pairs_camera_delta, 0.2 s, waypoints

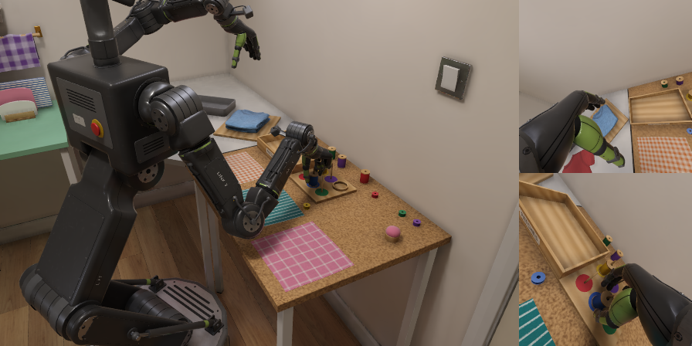R 174 7 1298, 3 85 53, 64 -43 64, 44, tips 15 17 125, 23 77 126, 6 76 125, -10 39 64, -22 40 58. L -44 -368 1303, 1 85 52, -62 42 -67, 96, tips 15 12 123, 21 -106 124, 4 -106 125, -13 -107 122, -28 -104 102. Base. Camera 731, -1 -85 -52

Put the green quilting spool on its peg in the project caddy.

R: thumb thumb_x=+0 thumb_y=+0 thumb_z=+0 index index_x=+0 index_y=+0 index_z=+0 middle middle_x=+0 middle_y=+0 middle_z=+0 ring ring_x=+0 ring_y=+0 ring_z=+2 little little_x=+1 little_y=+0 little_z=+2 | L: position x=+0 y=+0 z=+0 rotation rx=+0.0 ry=+0.0 rz=-0.1 | base forward=+0 left=+0 turn_left=+0.0
